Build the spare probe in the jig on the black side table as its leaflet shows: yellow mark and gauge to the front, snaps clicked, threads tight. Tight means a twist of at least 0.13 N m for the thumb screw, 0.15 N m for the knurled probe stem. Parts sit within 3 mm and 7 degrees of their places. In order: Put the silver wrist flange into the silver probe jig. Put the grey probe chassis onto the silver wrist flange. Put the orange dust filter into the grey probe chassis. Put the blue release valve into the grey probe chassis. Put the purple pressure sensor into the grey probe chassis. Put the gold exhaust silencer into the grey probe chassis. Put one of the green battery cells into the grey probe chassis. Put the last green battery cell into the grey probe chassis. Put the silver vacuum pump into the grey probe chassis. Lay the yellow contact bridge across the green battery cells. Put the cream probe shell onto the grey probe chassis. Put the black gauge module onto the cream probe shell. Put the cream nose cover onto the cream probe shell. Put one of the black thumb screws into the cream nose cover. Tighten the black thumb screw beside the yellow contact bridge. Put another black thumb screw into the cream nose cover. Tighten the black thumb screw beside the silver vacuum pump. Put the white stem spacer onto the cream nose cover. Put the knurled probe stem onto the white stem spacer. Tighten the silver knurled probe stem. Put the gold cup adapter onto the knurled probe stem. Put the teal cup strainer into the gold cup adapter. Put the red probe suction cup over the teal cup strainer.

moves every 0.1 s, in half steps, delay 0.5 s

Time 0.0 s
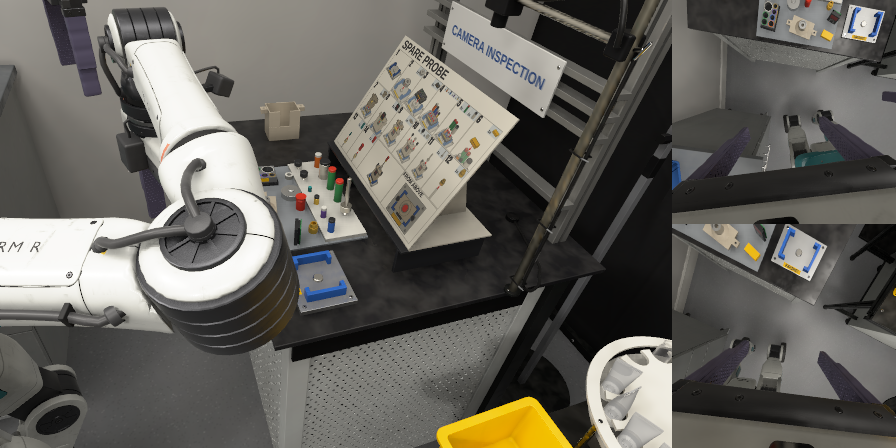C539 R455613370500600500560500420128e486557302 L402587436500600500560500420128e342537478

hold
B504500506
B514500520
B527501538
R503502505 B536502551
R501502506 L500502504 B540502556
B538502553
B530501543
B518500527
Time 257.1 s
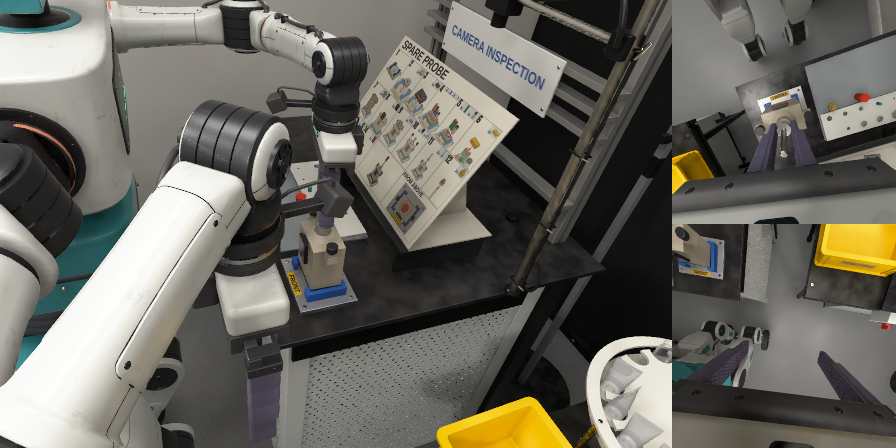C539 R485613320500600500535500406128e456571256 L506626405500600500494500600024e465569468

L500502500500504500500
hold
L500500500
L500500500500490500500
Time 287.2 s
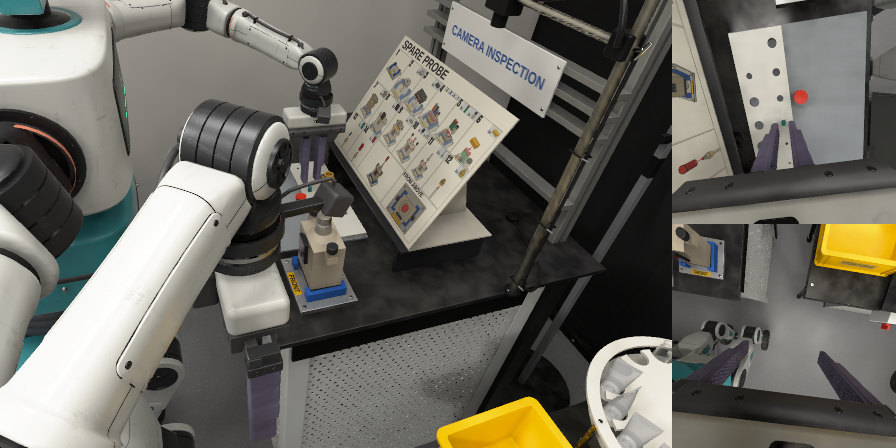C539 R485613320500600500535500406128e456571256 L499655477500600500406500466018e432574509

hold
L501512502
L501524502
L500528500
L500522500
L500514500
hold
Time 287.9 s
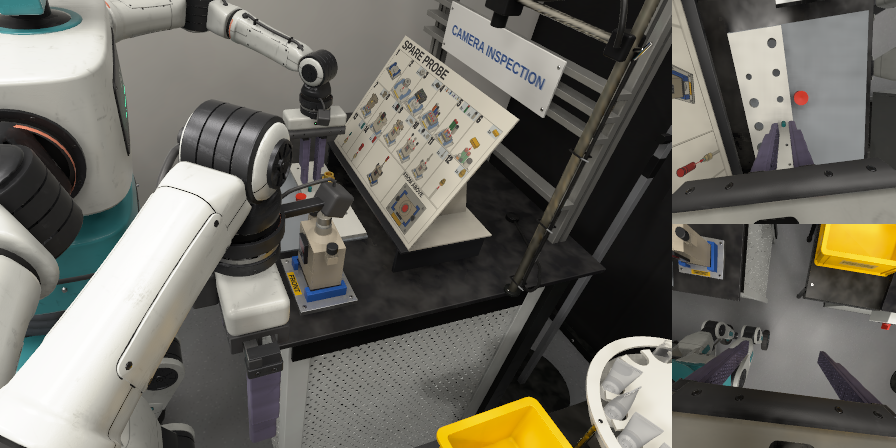C539 R485613320500600500535500406128e457571256 L499656476500600500406500466018e433574509

L500500500
L500498500500500500481
hold
hold
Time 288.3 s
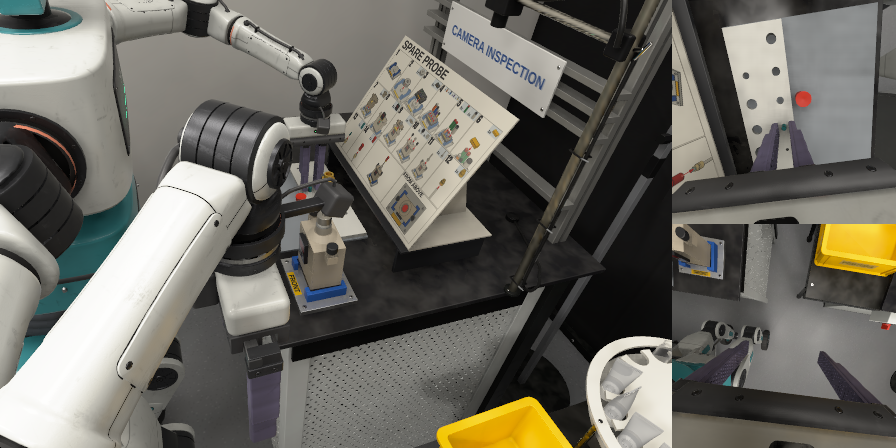C539 R485613320500600500535500406128e457571256 L499661477500600500406500466018e433577508

hold
hold
hold
hold
hold
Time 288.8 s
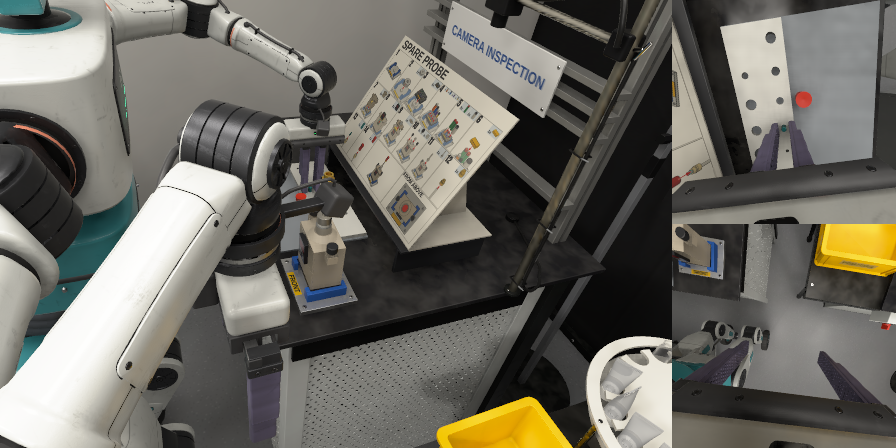C539 R485613320500600500535500406128e457571256 L499662477500600500406500466018e433577508

L500480500
L500458496
L502436476e508468498
L506422452e520462490
L507418435e530460480
Re500498500 L508422425
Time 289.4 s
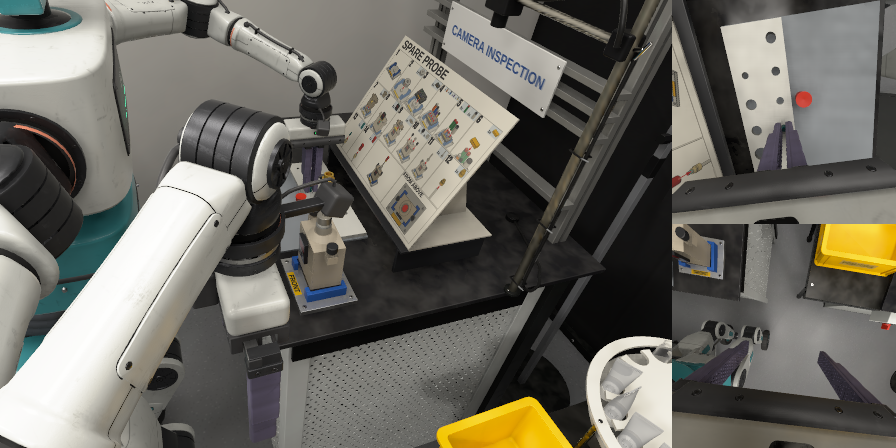C539 R485613320500600500535500406128e457571256 L499661477500600500406500466008e433577508

L508426420
L509426418
L508428416
L511428417
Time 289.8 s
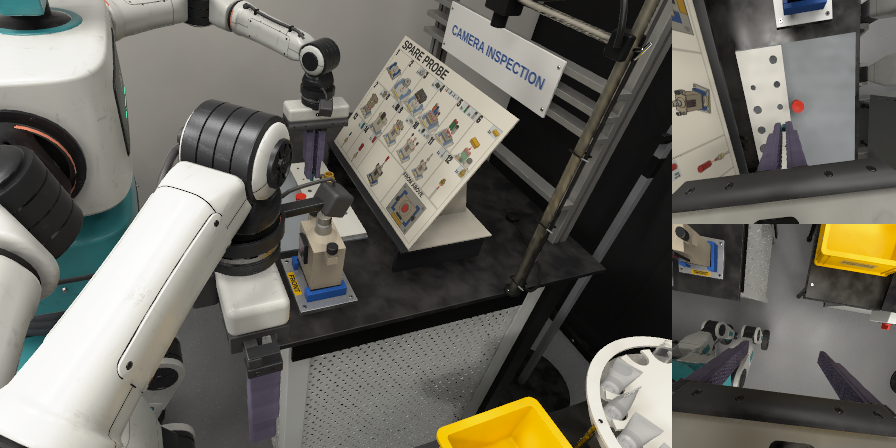C539 R485613320500600500535500406128e457571256 L500646469501600500406501465008e434571508

L511430417
L509430415
L509432415
L508434413
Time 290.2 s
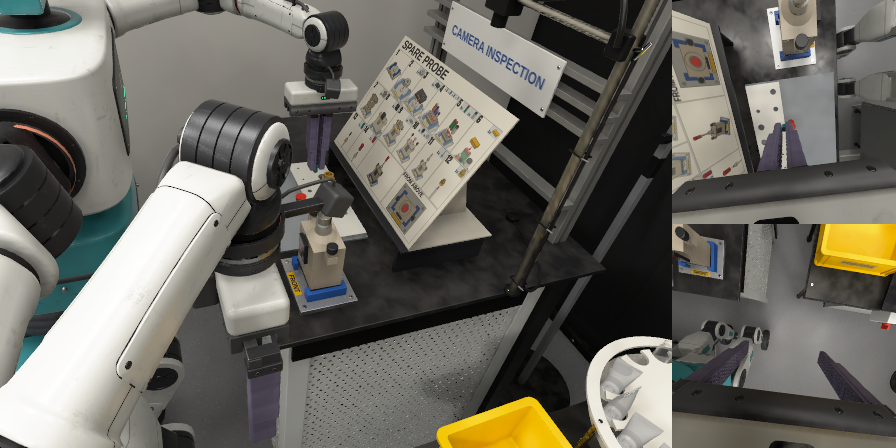C539 R485613320500600500535500406128e457571256 L501630452500600500406500466008e443562501

L510434412
L510436412e526460426
L509446415e522462424
L508460425
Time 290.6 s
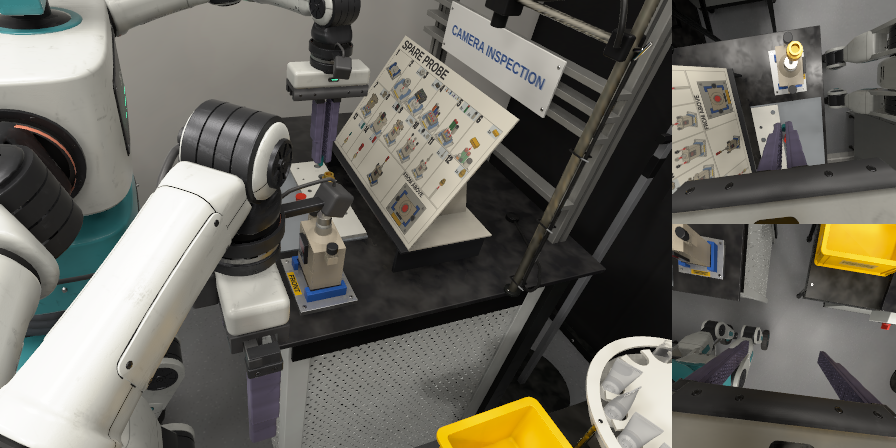C539 R485613320500600500535500406128e457571256 L503614433500600500406500466008e452555489

L506490456
L502514487
L500516500
hold
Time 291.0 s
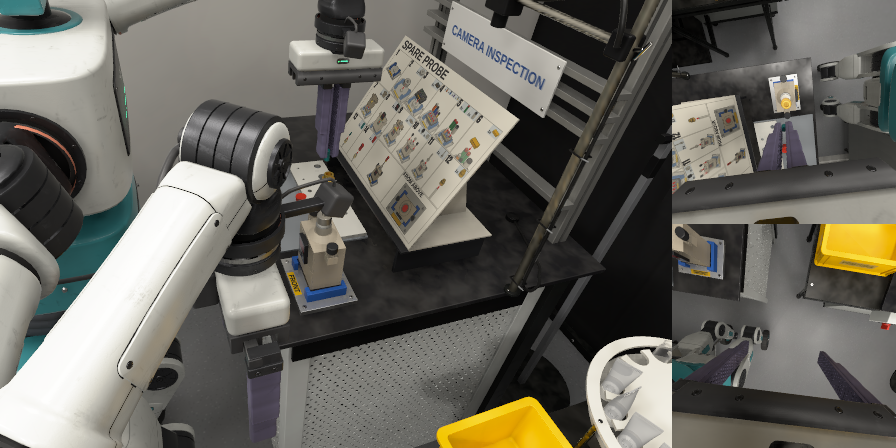C539 R485613320500600500535500406128e457571256 L505599413500600500406500466008e459546473

hold
hold
hold
hold
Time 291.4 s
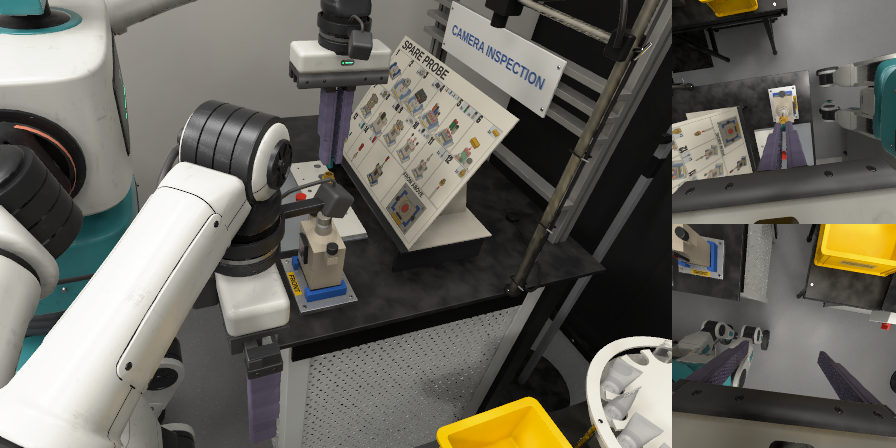C539 R485613320500600500535500406128e457571256 L506598405500600500406500466008e462544464

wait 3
L500502500
L500506500
L500508500
L500508500
L500510500
L500510500
L500510500
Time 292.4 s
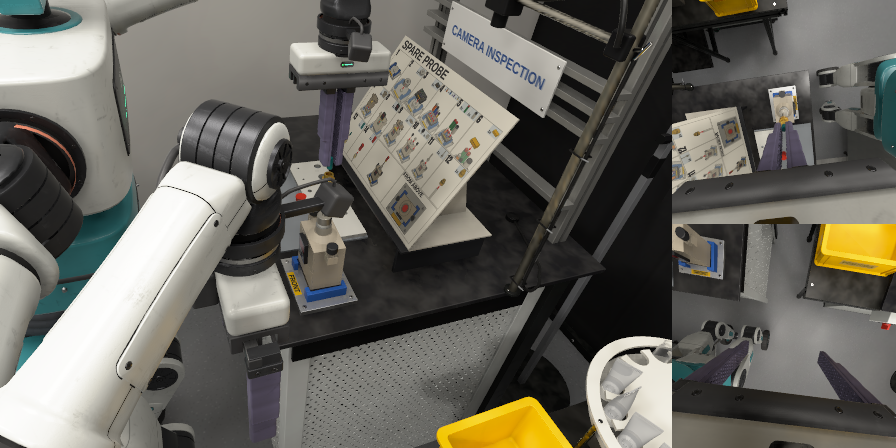C539 R485613320500600500535500406128e456571256 L506598405500600500406500466008e462544464

L500510500
L500510500
L500510500
hold
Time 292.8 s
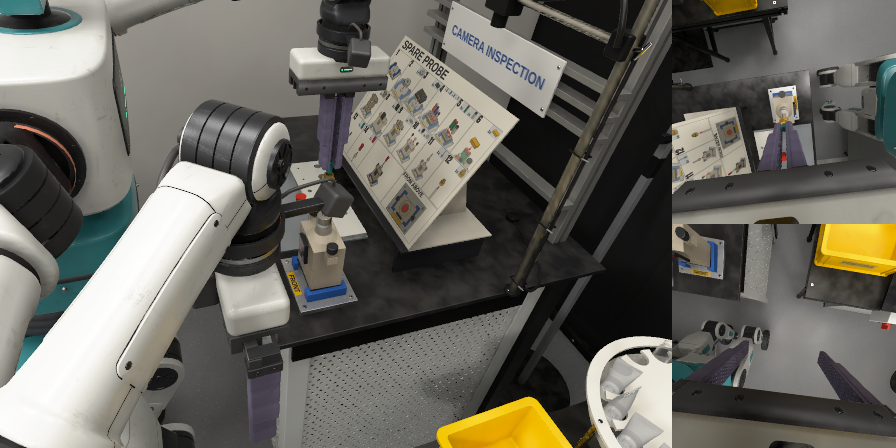C539 R485613320500600500535500406128e456571256 L506600405500600500406500466008e462545465

L498504501
hold
hold
L500502500
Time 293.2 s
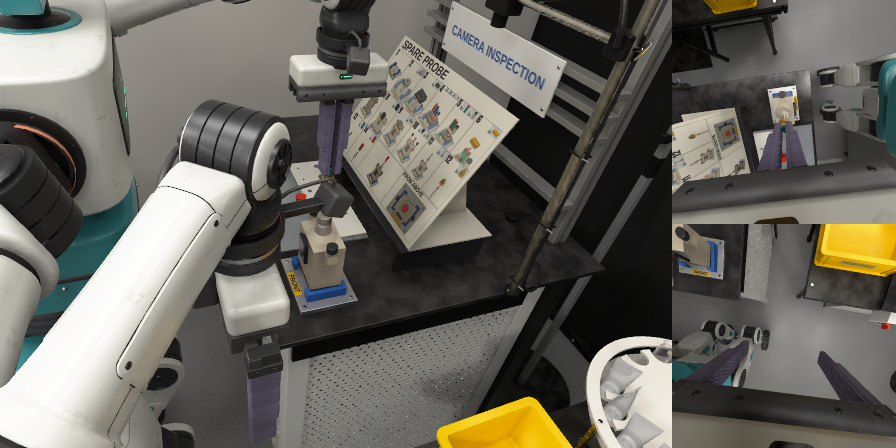C539 R485613320500600500535500406128e456571256 L506602405500600500406500466008e462547465

L500502500500500500510
L500500500
hold
hold
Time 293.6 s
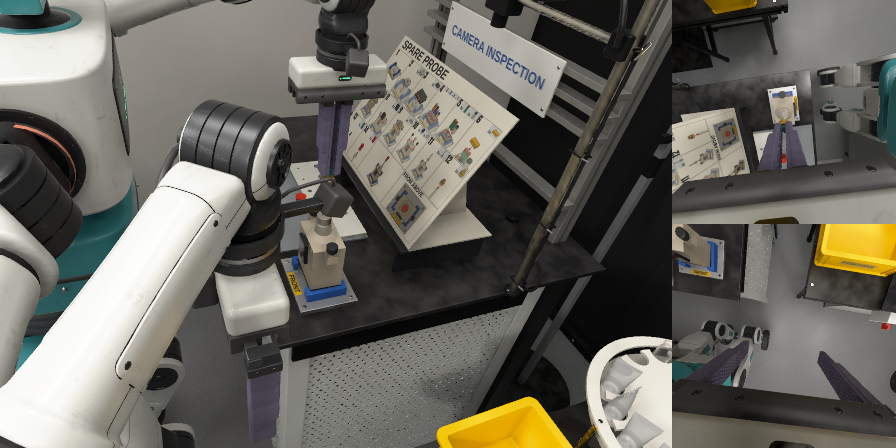C539 R485613320500600500535500406128e456571256 L506603405500600500406500465008e462547465

L500496500
L501478502
L498464508500500500517
L489490544e483492538
L482530583e474514577
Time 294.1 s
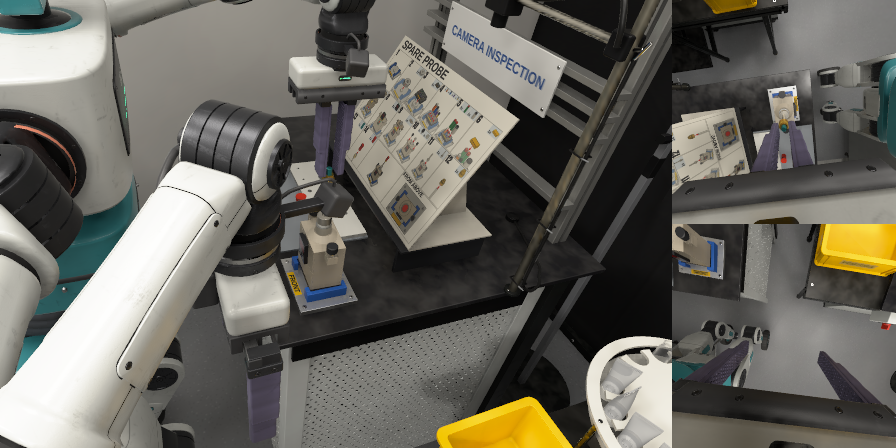C539 R485613320500600500535500406128e456571256 L506603405500600500406500465018e462547465

L480558598e468532590
L480572594e464540584
L479578590
L478578588
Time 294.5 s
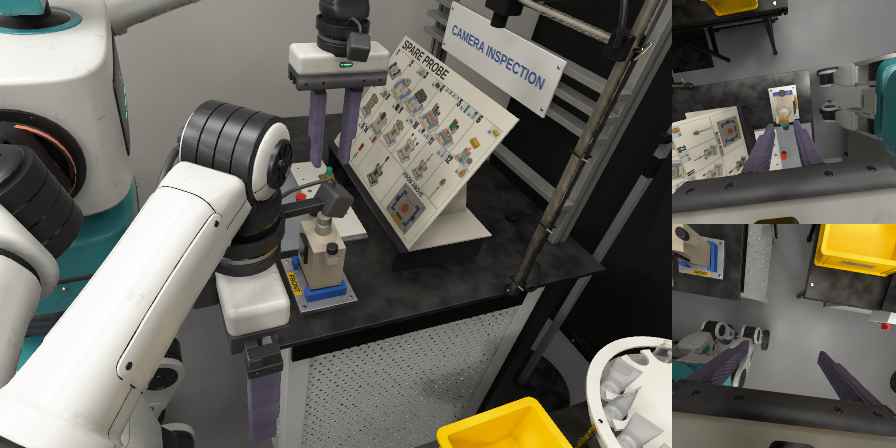C539 R485613320500600500535500406128e456571256 L505598407500600500406500466035e462545465

L480582587
L482584586
L482586583e454540548
L484588578e456534540
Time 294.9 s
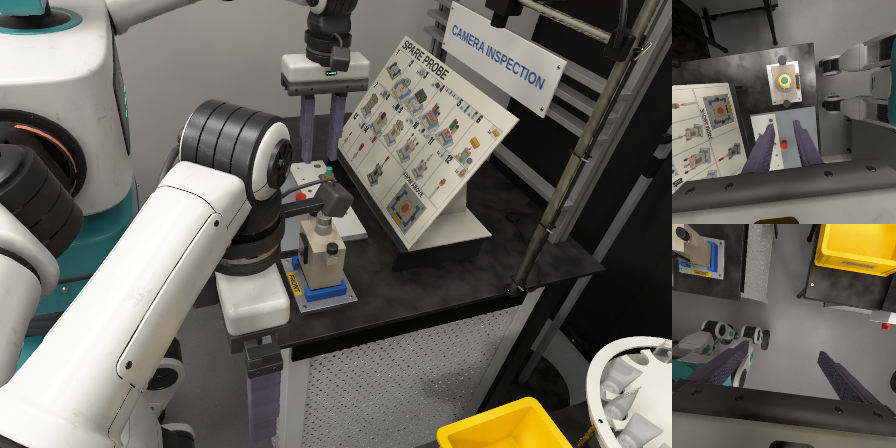C539 R485613320500600500535500406128e456571256 L501611428501600500406500465035e455551484

L485588568
L487584557
L494564532
L499540510
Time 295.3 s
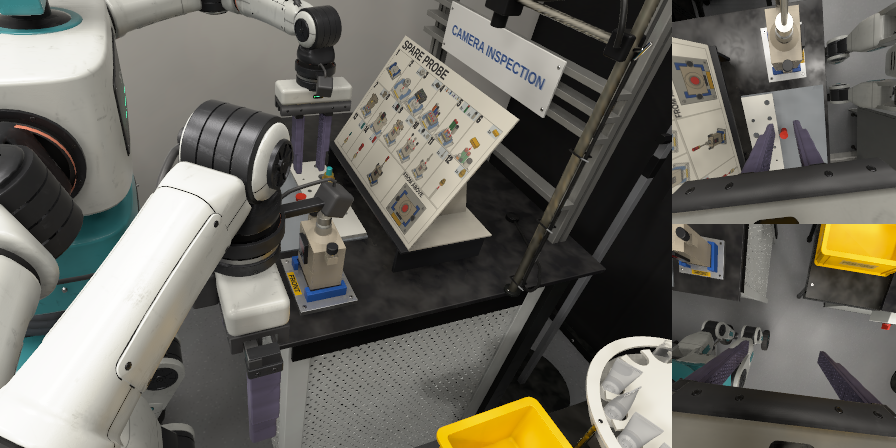C539 R485613320500600500535500406128e456571256 L497630447500600500406500465035e445562499

L500518500
hold
L500500500
hold
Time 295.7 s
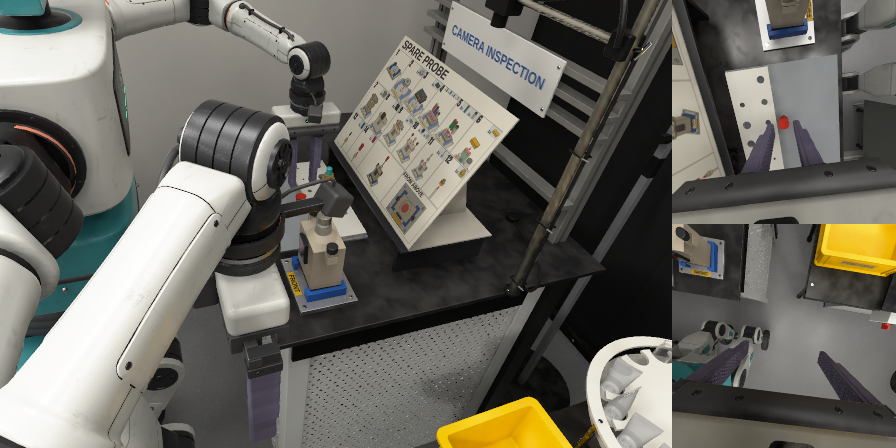C539 R485613320500600500535500406128e457571256 L495647460500600500406500466035e436570507

hold
hold
hold
L500518500
L500536500
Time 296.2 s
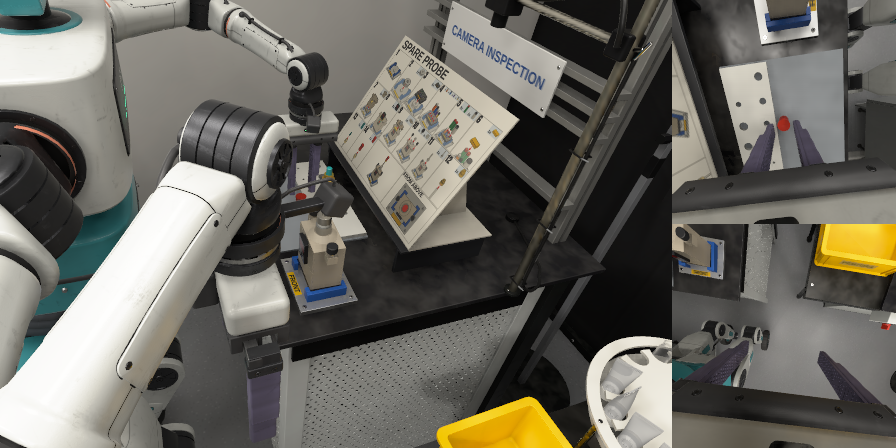C539 R485613320500600500535500406128e457571256 L494653461500600500406500465035e436573507

L500540500
L501532502
L500520500
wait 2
L500500500500500500478
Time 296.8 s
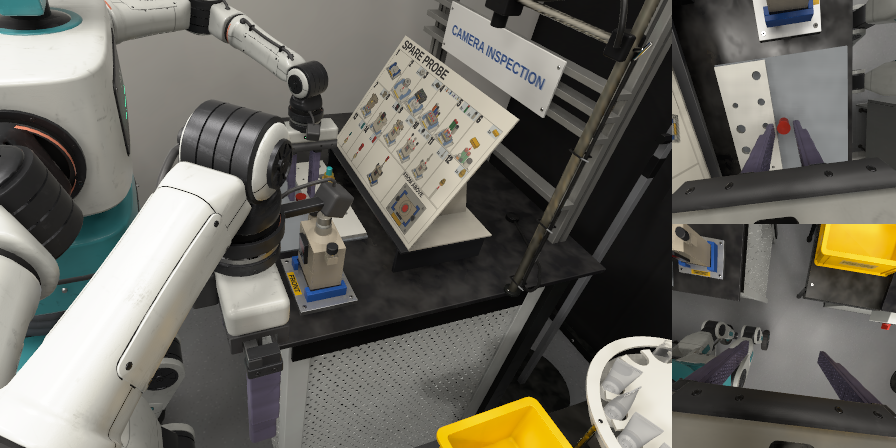C539 R485613320500600500535500406128e457571256 L494658462500600500406500465035e436575507

hold
hold
hold
hold
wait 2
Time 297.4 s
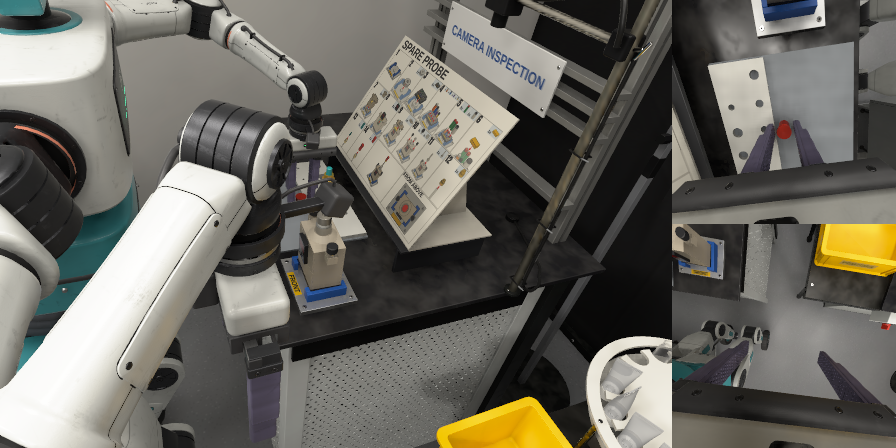C539 R485613320500600500535500406128e457571256 L494661462500600500406500465035e436577506

hold
L500478500
L501454495
Re501500502 L504430476e512464493
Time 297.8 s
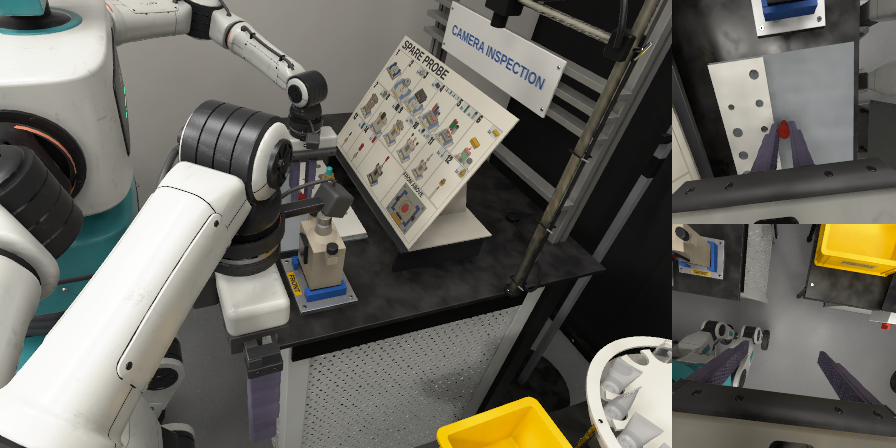C539 R485613320500600500535500406128e457571256 L494661462500600500406500465018e436577506

L510416454e525456483
L513408441e534458475
Re500500500 L514410433e541458464
L516412430e544456457
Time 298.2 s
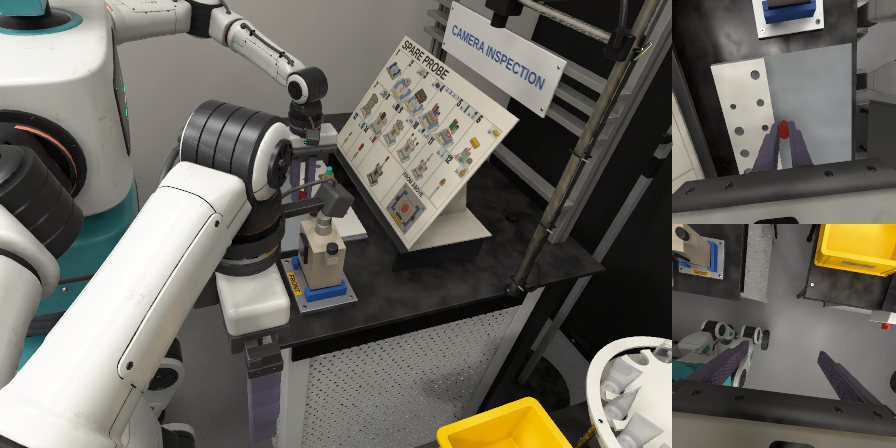C539 R485613320500600500535500406128e457571256 L495659462500600500406500465017e436576506

L517414427e542458454
L516414425e540456450
L516416425e539456444
L517416424e537456438
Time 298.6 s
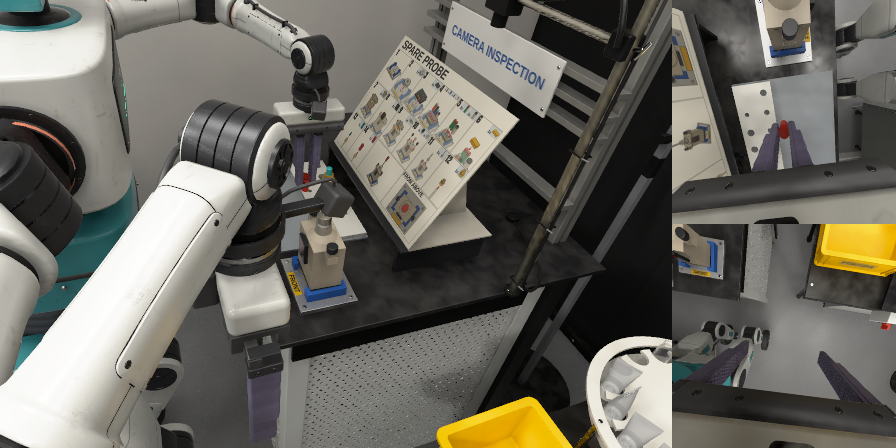C539 R485613320500600500535500406128e456570256 L497639451500600500406500465017e441568503

L516418422e536456432
L516420422e531456428
L518422421e526456423
L516430422
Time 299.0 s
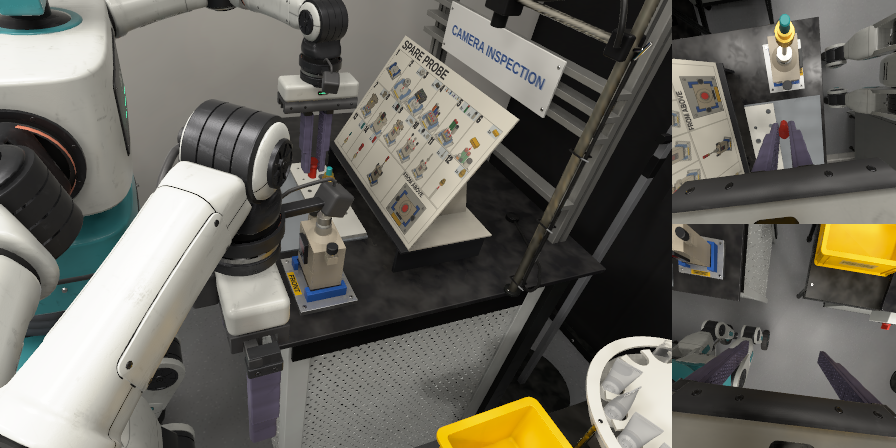C539 R485613320500600500535500406128e457571256 L500620435500600500406500465017e450558493

L516444430
L509480457
L503512486
L503518501
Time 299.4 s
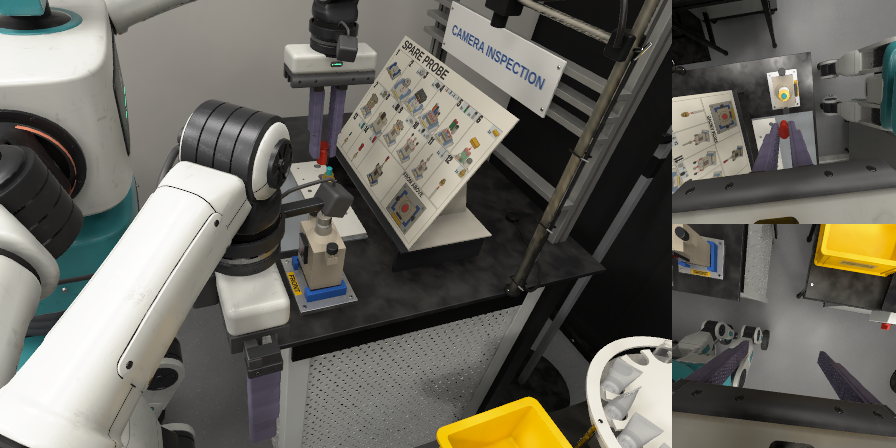C539 R485613320500600500535500406128e457571256 L503601417500600500406500465017e457548478

hold
hold
hold
hold
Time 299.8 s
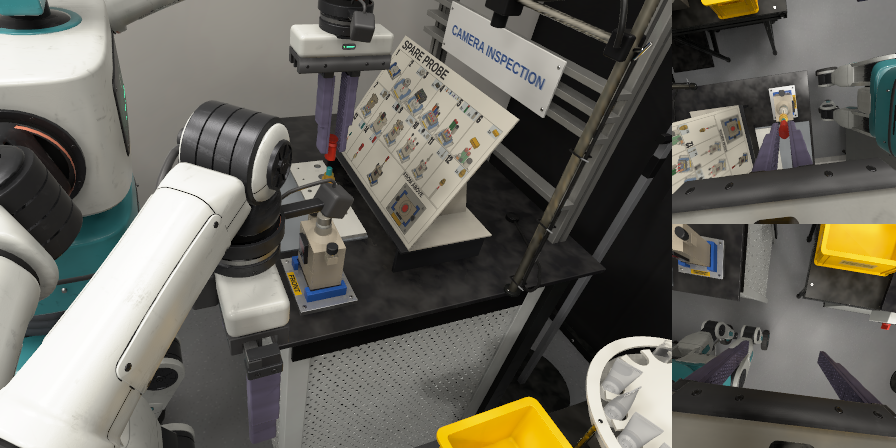C539 R485613320500600500535500406128e457571256 L506593405500600500406500465017e461542463

hold
hold
hold
hold
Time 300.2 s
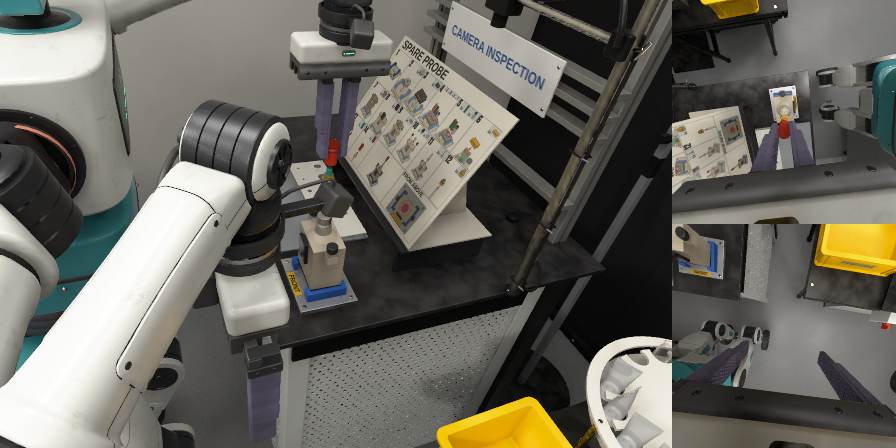C539 R485613320500600500535500406128e456571256 L506595405500600500406500465020e461543464

L500502500
L498504501
L498506501
L500510500
L500510500
L500510500
L500510500
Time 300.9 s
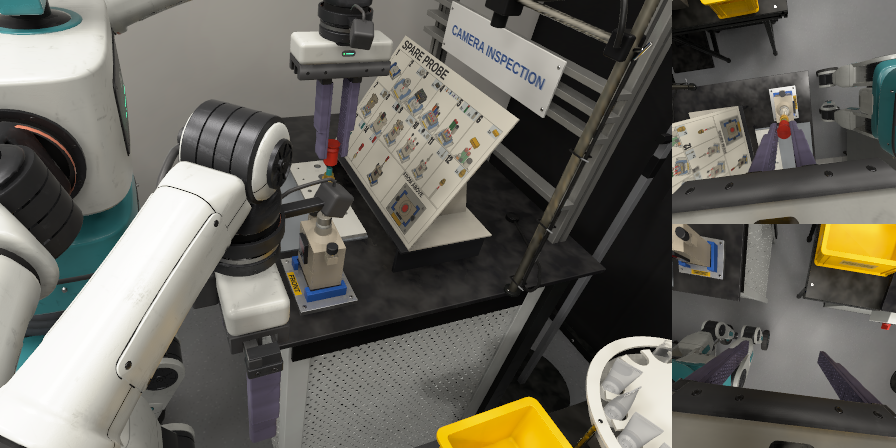C539 R485613320500600500535500406128e456571256 L506595405500600500406500465022e461543464

L500510500
L500510500
L500512500
L500512500
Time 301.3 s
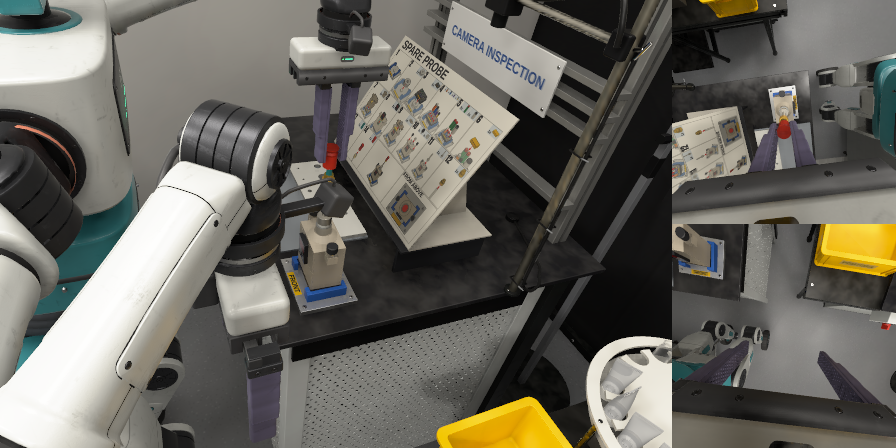C539 R485613320500600500535500406128e456571256 L506597405500600500406500466023e462544464

L500510500
L500510500
L500514500
L500500500
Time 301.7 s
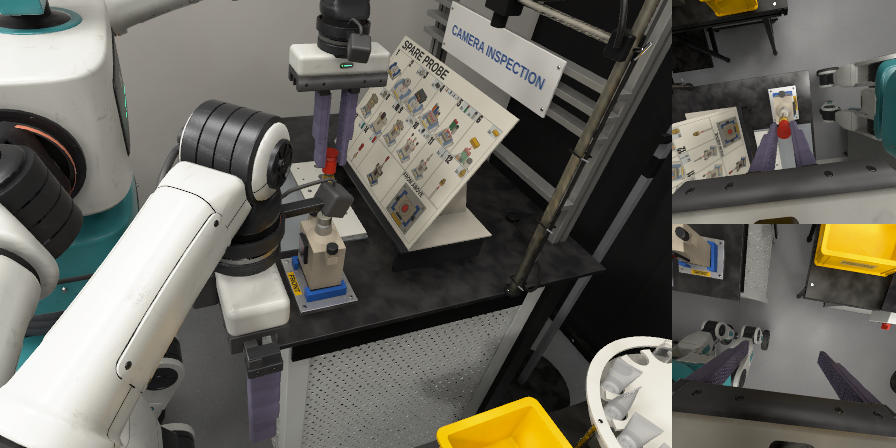C539 R485613320500600500535500406128e456571256 L506599405500600500406500465023e462545465

hold
hold
hold
hold
